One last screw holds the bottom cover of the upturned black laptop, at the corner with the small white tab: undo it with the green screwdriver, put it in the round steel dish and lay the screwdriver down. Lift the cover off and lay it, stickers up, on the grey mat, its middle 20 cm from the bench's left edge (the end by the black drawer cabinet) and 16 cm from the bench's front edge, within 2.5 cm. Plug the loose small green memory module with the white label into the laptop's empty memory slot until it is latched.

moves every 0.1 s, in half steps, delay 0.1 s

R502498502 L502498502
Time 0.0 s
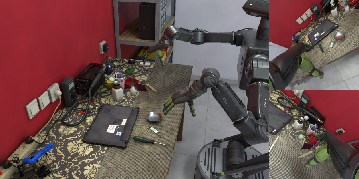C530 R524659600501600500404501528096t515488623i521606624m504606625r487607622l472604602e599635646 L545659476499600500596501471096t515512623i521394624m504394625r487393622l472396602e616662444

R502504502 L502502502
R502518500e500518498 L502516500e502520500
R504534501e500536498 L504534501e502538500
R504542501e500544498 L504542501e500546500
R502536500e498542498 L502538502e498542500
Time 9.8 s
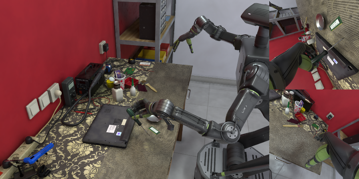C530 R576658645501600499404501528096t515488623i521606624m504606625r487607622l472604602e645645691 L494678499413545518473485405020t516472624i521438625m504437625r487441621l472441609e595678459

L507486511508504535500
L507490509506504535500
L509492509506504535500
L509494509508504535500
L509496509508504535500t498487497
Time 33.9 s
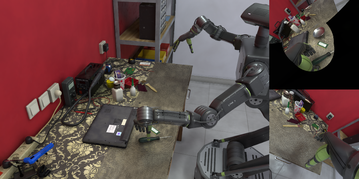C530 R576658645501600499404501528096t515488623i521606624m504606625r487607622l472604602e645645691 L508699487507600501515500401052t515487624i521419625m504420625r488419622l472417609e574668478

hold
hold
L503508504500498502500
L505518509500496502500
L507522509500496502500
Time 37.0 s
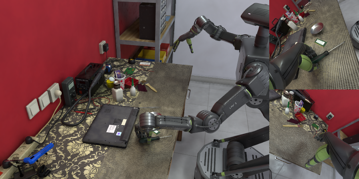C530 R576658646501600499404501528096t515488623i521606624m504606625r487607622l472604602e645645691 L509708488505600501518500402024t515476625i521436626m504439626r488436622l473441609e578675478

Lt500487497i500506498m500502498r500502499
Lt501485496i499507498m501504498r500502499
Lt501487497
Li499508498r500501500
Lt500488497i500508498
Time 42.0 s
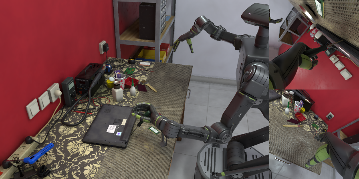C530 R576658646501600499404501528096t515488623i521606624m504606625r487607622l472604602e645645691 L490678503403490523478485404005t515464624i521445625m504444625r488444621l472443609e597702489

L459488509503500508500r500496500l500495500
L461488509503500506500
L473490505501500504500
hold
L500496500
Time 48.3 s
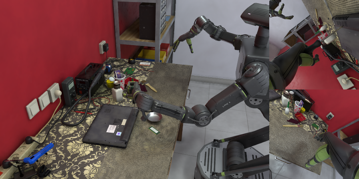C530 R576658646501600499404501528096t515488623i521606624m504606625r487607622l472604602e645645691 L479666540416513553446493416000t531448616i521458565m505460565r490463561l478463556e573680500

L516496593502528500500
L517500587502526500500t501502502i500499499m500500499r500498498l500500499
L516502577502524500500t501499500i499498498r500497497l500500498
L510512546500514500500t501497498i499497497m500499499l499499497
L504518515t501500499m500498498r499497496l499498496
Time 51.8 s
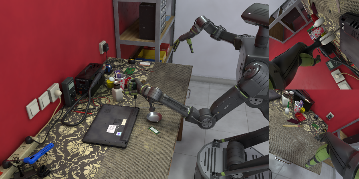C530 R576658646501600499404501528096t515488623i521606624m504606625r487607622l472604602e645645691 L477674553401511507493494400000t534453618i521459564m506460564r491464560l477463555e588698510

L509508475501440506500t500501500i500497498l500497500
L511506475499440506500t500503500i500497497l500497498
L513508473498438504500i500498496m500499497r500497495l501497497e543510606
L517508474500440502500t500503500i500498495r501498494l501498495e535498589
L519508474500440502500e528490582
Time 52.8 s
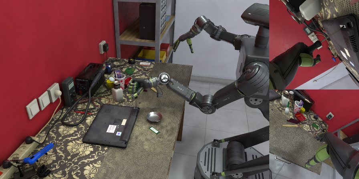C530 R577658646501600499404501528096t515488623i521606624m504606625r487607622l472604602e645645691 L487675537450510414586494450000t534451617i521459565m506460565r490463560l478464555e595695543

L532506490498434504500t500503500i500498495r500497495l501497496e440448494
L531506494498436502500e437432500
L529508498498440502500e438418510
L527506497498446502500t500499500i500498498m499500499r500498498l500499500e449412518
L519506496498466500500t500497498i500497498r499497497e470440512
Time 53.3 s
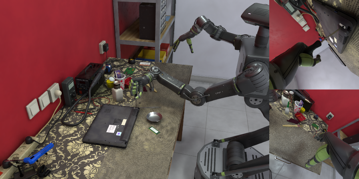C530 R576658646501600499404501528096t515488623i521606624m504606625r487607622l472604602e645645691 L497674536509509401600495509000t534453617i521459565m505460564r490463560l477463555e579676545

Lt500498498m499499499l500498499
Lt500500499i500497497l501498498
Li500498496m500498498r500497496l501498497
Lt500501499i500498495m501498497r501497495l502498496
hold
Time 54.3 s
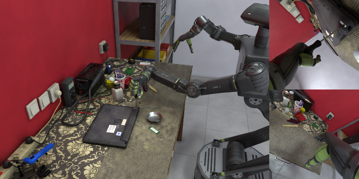C530 R576659646501600499404501528096t515488623i521606624m504606625r487607622l472604602e645645691 L499672535519508402598495519000t534451618i521459564m506460564r490463560l477463555e575670545

L492486497500518500500t500498498i500498496e500526470
L482494496500540500500e508562440
L478502495500552498500e515574429
L476500499500558498500e521570428
L467498504500574500500e517558397
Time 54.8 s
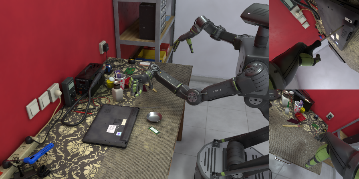C530 R576659646501600499404501528096t515488623i521606624m504606625r487607622l472604602e645645691 L494671535489509401599494488000t534450616i521459564m505460564r490464560l477463555e578684530

L463498509502590500500e511542364
L463500518502598498500e514526357
L467500524500598498500e515508365
L472498531500596500500e508480370
L478496533502590500500e495444368
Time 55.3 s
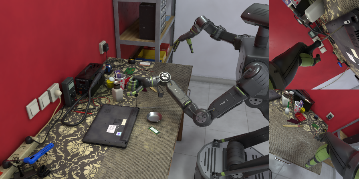C530 R576658646501600499404501528096t515488623i521606624m504606625r487607622l472604602e645645691 L481671542418508443556493418000t534450616i521459564m505460564r490464560l477463555e581689494

L487494527502570500500e484420387
L492496515502554498500e485418415
L496498516502546496500e485420440
L496496516502544498500
L496496514502540498500
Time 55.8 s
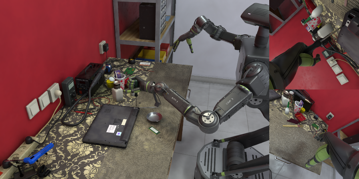C530 R576658646501600499404501528096t515488623i521606624m504606625r487607622l472604602e645645691 L479671552400509498502494400000t534450616i521459564m505460564r490464560l477463555e577668473

L497494508502530498500
L498492504500524500500
L499494504500524500500
L501494504500524500500e483418510
L503496506500524498500
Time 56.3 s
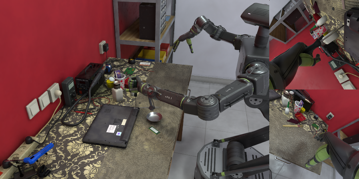C530 R576658646501600499404501528096t515488623i521606624m504606625r487607622l472604602e645645691 L478670556404508525474494403000t534450616i521459564m505460564r490464560l477463555e572644471

L503500510500524498500
L503498510500526500500e487474525
L508498517498536500500e482490532
Re500498500 L513496522498550500500e478506548
L517498524500558498500e471522571
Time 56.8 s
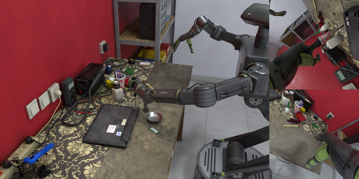C530 R576658646501600499404501528096t515488623i521606624m504606625r487607622l472604602e645645691 L480670561415508552448494415000t534450616i521459564m505460564r490464560l477463555e567639479

L514500518500546498500e473526569
L509500509500522498500
hold
hold
L502496498500500502500
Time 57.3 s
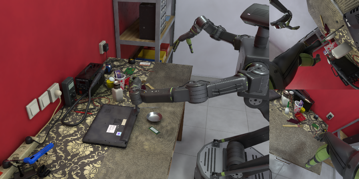C530 R576658646501600499404501528096t515488623i521606624m504606625r487607622l472604602e645645691 L483670565432509572427495432000t534450616i521459564m505460564r490464560l477463555e564642488

hold
hold
L503508504
L505516507502500500500
L505520505
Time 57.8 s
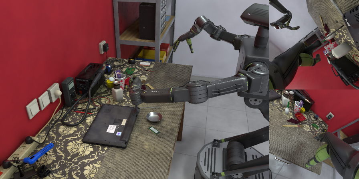C530 R576658646501600499404501528096t515488623i521606624m504606625r487607622l472604602e645645691 L483672565432508573427495432000t534450616i521459564m505460564r490464560l477463555e564643488

L504516501
L502508498
hold
hold
L497508494500484500500
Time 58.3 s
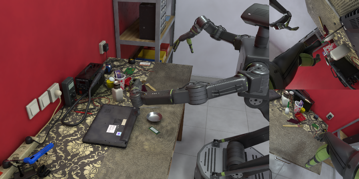C530 R576658646501600499404501528096t515488623i521606624m504606625r487607622l472604602e645645691 L483674565432508573427495432000t534450616i521459564m505460564r490464560l477463555e564644489

L492510487500466500500
L491510479502452502500
L491510475501444504500
L493510475502448502500
L497510477500456502500
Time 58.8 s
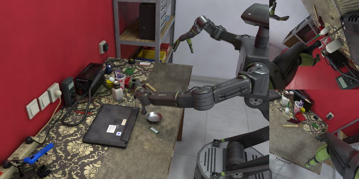C530 R576658646501600499404501528096t515488623i521606624m504606625r487607622l472604602e645645691 L479674559408509539461495408000t534450616i521459564m505460564r490464560l477463555e570646474

L498510482500462502500
L500512484500464502500
L502512482500464502500
L503512480502466502500
L501510480502464502500
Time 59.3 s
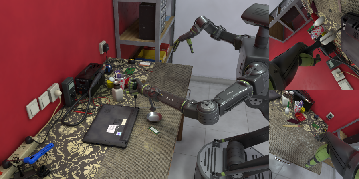C530 R576658646501600499404501528096t515488623i521606624m504606625r487607622l472604602e645645691 L478674555401509510490494401000t534450616i521459564m505460564r490464560l477463555e576665472

L503512478500454502500t500503503i500498499m501499500r500497498l501499500
L506510472499442504500t500504502i500496498m501498500r500496498
L508510467499434504500t500503500i500496498l501498500
L512510467500432502500t500505500m500498499r500497496l501498498e519570587
L518510470500434502500t500505501i500498496m500498498r500498495l501498496e511548590
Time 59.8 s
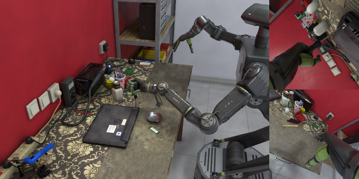C530 R576658646501600499404501528096t515488623i521606624m504606625r487607622l472604602e645645691 L480674545410509458542495409000t534454617i520458565m506459565r490463561l477462556e581687490

L520510472499434504500t500503500i500498495m500499497r500498493l501499495e507534592
L523510475498434504500t500496500i500501497m500501498r500499497l501500498e500520593
L525510479498434504500i501500497m499502498r499498496l501500498e494506592
L526510483498434502500i501499496m499501497r499497496e489492589
L530510486496434501500t500494498l502499497
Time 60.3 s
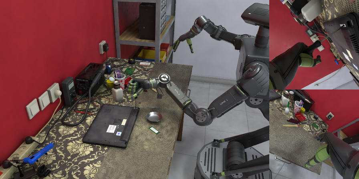C530 R576659646501600499404501528096t515488623i521606624m504606625r487607622l472604602e645645691 L486674537444510418583496444000t534454618i521459565m505461564r490464560l477463555e580690514

L532508488496434501500t500494497m500499497l502498496
L531508492496434501500t500498498m500498497r501497495
L531508496496438499500
L528510500496442499500e479426574
L522508499496456499500e481432556
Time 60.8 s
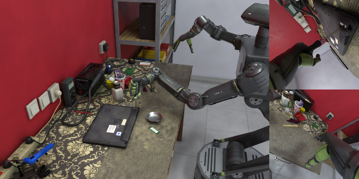C530 R576658646501600499404501528096t515488623i521606624m504606625r487607622l472604602e645645691 L496675535505510401600495504000t534450616i521459564m505461564r491464560l478463555e574676536

L512508498496478499500t500501502i500497499m501498501r499497498l500499500e493464527
Lt500501500i499496498r499496498l500498500
Lt500500499m501497501l499498499
Lt500501499m501498499r499497496
Li501498496m500499497r500498495l501498496
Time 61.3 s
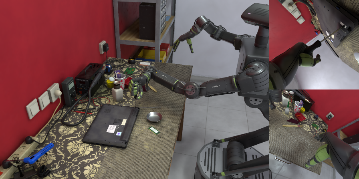C530 R576658646501600499404501528096t515488623i521606624m504606625r487607622l472604602e645645691 L498675535514510401599496514000t534452616i520458565m506459566r490463561l476462556e573671539

L504500499496496498500t500501499i501498495m499500496r500498494l503498495
L506488499496490498500e493472509
L504478499496494499500t500498502i500500498m499501499r500499498l502500499e490476501
L499472496498506502500t500495501i501499498r500498498l501500499
L492482497500526500500t500493500r500497497
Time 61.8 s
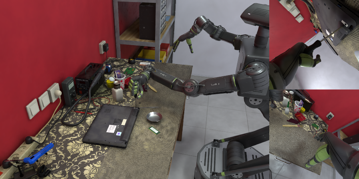C530 R576659646501600499404501528096t515488623i521606624m504606625r487607622l472604602e645645691 L498671535516508402599495515000t534451617i521459565m505460565r490464560l477463556e572669538

L482492498500546500500i501497497m500500498r501497496l500499497
L476498499498558500500t500496498i500497497m500499497
L472500500498566500500t500503500i499497497m501499497r500497495l500498496
L465500508500582498500
L460498517500600498500
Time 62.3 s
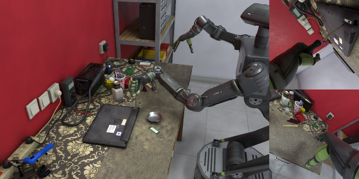C530 R576658646501600499404501528096t515488623i521606624m504606625r487607622l472604602e645645691 L490671536467508406594495467000t534449616i520459564m506460564r491463560l477463555e575684514

L462498527500608500500t500503502i500499499m499499500r499498498l502499500e523510352
L470498532502606500500t500501500i501499498r498497497e516478355
L479498536502596498500t500501499l503498499
L488496535502586498500t500503500i501498497l502498497
L490496533502576498500t500503500i501498496m500499498r500497495l502498496
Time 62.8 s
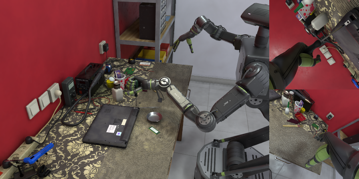C530 R576658646501600499404501528096t515488623i521606624m504606625r487607622l472604602e645644691 L479671549403507478522494403000t534453617i521459565m505460565r489463561l478463556e579678480

L494494519502558498500i500498496m501499497l501498495
L499494510502540498500
L501496510502532498500
L500496512502530498500t500494500i500499499m500500499r500499498l500499499
L499494508502530500500t500489497i499498499r500497497l499499499
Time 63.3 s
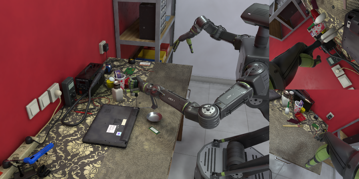C530 R576658646501600499404501528096t515488623i521606624m504606625r487607622l472604602e645644691 L479671556402508516484495401000t534455617i521459564m506460564r490463560l478463555e574655471

L499494506500530500500t500485494i499497498m499500499
L503496510500530498500t500488494l500499497e481438522
L508496517500538498500t500495497i500497497m499499498r500497496l501498496e482464530
Re500502500 L513500522498552498500t500504500i501497496r500497495l502498496e476486543
L517498524498560500500e472506561
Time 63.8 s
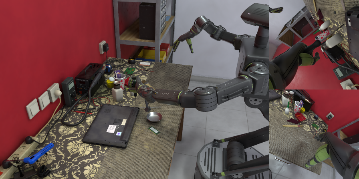C530 R576658646501600499404501528096t515488623i521606624m504606625r487607622l472604602e645644691 L480669561415507551448495415000t534444613i520458564m505460564r490463560l477463555e568640477

L517502522498556498500e470516575
L512498516500534498500t500510506i500500498m501500499r499498498l501500499
Lt500512507m502500499r499497497l501499499
L504498501500502500500t500512507i501499497m503499499
Lt500505503i501498496r499497495l501498497
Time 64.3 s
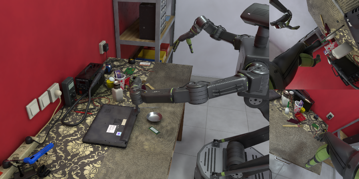C530 R576658646501600499404501528096t515488623i521606624m504606625r487607622l472604602e645644691 L483670565431509572427495432000t534458620i521459565m507460565r490463561l477463556e564643487

Lt500496499m500498498r500498495
Lt500492497i500498496m498498497r500498494l500498496
L502506502502500502500
L502514502
L502518502502500500500t500497498i500498499m499500499r500497499l502500499
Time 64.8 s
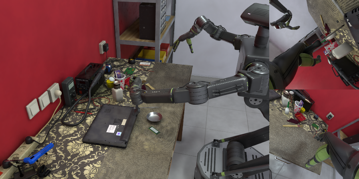C530 R576658646501600499404501528096t515488623i521606624m504606625r487607622l472604602e645644691 L483672566432507572427495432000t534453618i521459564m506460564r490464559l477463555e564644488

L502518500t500501499r500496498
Lt500504500i499497498m499501499r500496498l502499499
Lt500505501l502498498
Lt500503500i500497497m500500498r500497496l502497497
L502508498t500500499i501498496m501499498r500498494l501497496
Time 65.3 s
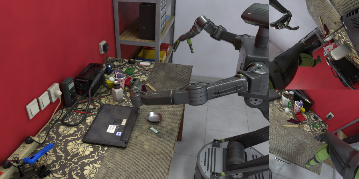C530 R576658646501600499404501528096t515488623i521606624m504606625r487607622l472604602e645645691 L483673566432508572427496432000t534457618i520458565m505460565r490463561l478463556e564645489

L502508498502498502500
L497510492502484502500t500491498i501500498m500499499r500499498l500500498
L492512485502468502500t500485495r499498497
L489512476502450502500t500482492i501499497m500498499r499497496l500500497
L487512472501438504500t500486493i500498496
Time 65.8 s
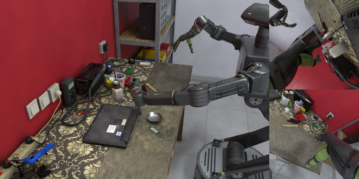C530 R576658646501600499404501528096t515488623i521606624m504606625r487607622l472604602e645645691 L480673563417508555444496417000t534445613i521459565m505460565r490463560l477463555e568645479

L493512473499444504500t500495497m500498498r500498495l501498496
L499512478500458502500t500504500i499497496m500498497
L500514482502464502500
L500512484499464504500
L500514482499462504500t500513509i501499499m500501500r500498498l502499500
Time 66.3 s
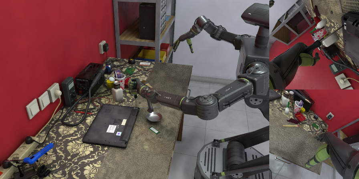C530 R576658646501600499404501528096t515488623i521606624m504606625r487607622l472604602e645645691 L479673556402508517482495402000t534445612i520458564m505459564r490463560l477463555e574658471

L499512478499460504500t500517510i502498499r500496497
L497512473499458504500t500518509i502498498l503498500e530602536
L501512474499450504500i502497497m500500498r501497496l502498498e528596552
L506512469499438504500t500498499i501498496m501499497r501497495l502498496
L510512465499428504500t500491497i499498495r501498494l501498495
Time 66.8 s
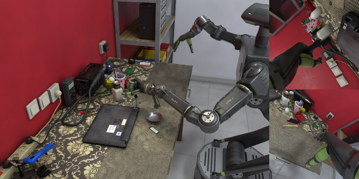C530 R576658646501600499404501528096t515488623i521606624m504606625r487607622l472604602e645644691 L479673548404509475525495403000t534464622i522458565m506460564r491463561l478463556e580681482

L514512466499426506500
L520512468497426506500i499500499m499499500r499499498l500500499
L524512471498426504500i499499499r498498497l500500498
L526512473498426504500m498499500r497497497l499499498
L529512477496426503500i500498498m499498499r498497496l500498497e483484589
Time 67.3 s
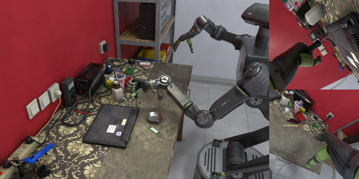C530 R577658646501600499404501528096t515488623i521606624m504606625r487607622l472604602e645645691 L485674538440510421579495439000t534457620i520459565m505460565r489463560l476463555e581691510

L532508484493426505500i500497497m500498498r499498495l501497496e477466586
L534508486494426503500i501498496m501499497r501498494l502497496e478456590
L532508490496430501500
L529508494494438501500
L527506497494446501500i500500499m501500500r501498499l502500500e481426572
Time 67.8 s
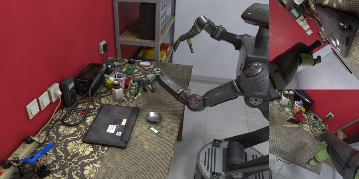C530 R576658646501600499404501528096t515488623i521606624m504606625r487607622l472604602e645645691 L494674535494509401600495493000t534456620i521458564m505460564r490463560l477462555e575678533

L523496497494460501500i500499499r501497498l502500499e482430548
L515484496494476501500i500498498r501496497l502500499e487448527
L504476497496494501500i500498496m500500498r500497496l502499497
L497474496498512502500i500498496r500498495l501499496
L488484497500532502500i500498495m499499497r499498494l501498495
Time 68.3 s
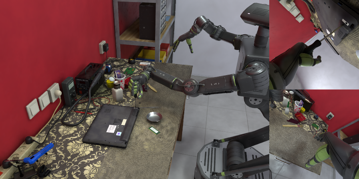C530 R576659646501600499404501528096t515488623i521606624m504606625r487607622l472604602e645644691 L498671535516507401599495516000t534456620i521458564m506460565r491463561l478463556e571669537

L480494499500550500500
L474500499500560500500
L469500502500570500500
L462500511500588498500
L461500521500602498500
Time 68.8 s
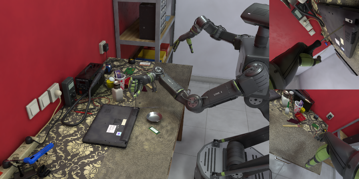C530 R576658646501600499404501528096t515488623i521606624m504606625r487607622l472604602e645644691 L488670536462507408592495462000t534456620i520459564m505460564r490463560l477463555e575684511

L466498530500608500500
L471496537500606500500
L481496538502598498500
L489496539502590498500e489408394
L494496530502574498500
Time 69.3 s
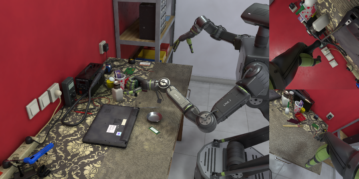C530 R576658646501600499404501528096t515488623i521606624m504606625r487607622l472604602e645645691 L479670551401506485515494401000t534456620i520459564m505460564r490463560l477463555e578675478

L498496516502554498500
L500496512502542498500
L500494512502538498500
L499492510502536498500
L499494510500536498500e475424519
